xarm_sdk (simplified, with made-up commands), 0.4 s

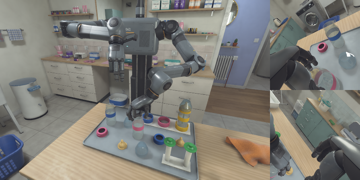R 555 5 358, -1 0 -100, 97 24 -1, 49, tips 17 13 124, 26 78 125, 6 79 125, -13 40 67. L 547 90 140, 0 1 -100, -34 94 1, 55, tips 17 -11 124, 27 -85 125, 6 -80 125, -13 -40 67. Camera 1073 185 550, -88 -19 -44, -21 98 0
right.set_servo_cartesian([554.9, 5.2, 357.9, -179.5, 0.1, 103.7])
right.set_gripper_position(431)
right.move_thumb(17.0, 13.2, 124.0)
right.move_index(26.4, 78.2, 124.8)
right.move_middle(5.6, 78.6, 124.7)
right.move_ring(-13.1, 40.2, 66.6)
left.set_servo_cartesian([547.3, 90.0, 139.7, 179.5, 0.1, -160.2])
left.set_gripper_position(489)
left.move_thumb(16.8, -11.0, 123.7)
left.move_index(27.0, -85.1, 125.0)
left.move_middle(5.6, -80.4, 124.7)
left.move_ring(-13.1, -40.2, 67.2)

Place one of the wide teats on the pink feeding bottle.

right.set_servo_cartesian([582.5, 12.6, 262.0, -179.5, -0.1, 111.2])
right.set_gripper_position(350)
right.move_thumb(17.1, 18.5, 124.0)
right.move_index(26.3, 74.8, 124.8)
right.move_middle(5.6, 75.2, 124.7)
right.move_ring(-13.1, 40.2, 67.6)
left.set_servo_cartesian([547.5, 90.1, 139.4, 179.5, 0.1, -160.2])
left.set_gripper_position(379)
left.move_thumb(16.9, -17.2, 123.7)
left.move_index(26.8, -77.4, 125.0)
left.move_middle(5.6, -72.5, 124.7)
left.move_ring(-13.1, -40.2, 67.3)
